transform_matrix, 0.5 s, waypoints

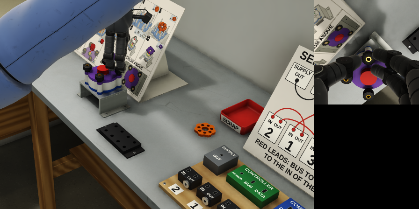R 649 -56 137, 0 1 -100, -82 -57 -1, 16, tips 0 -20 176, 15 19 178, -15 18 178. Camera -159 -977 832, 60 57 -56, 71 -70 5
matrix: 0.571 -0.821 0.003 0.649 -0.821 -0.571 0.006 -0.056 -0.003 -0.006 -1.000 0.137; gripper: 0.016; thumb: 0.000 -0.020 0.176; index: 0.015 0.019 0.178; middle: -0.015 0.018 0.178

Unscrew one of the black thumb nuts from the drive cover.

matrix: -0.318 -0.948 0.006 0.649 -0.948 0.318 0.005 -0.059 -0.007 -0.004 -1.000 0.136; thumb: 0.000 -0.019 0.177; index: 0.015 0.019 0.179; middle: -0.015 0.019 0.178
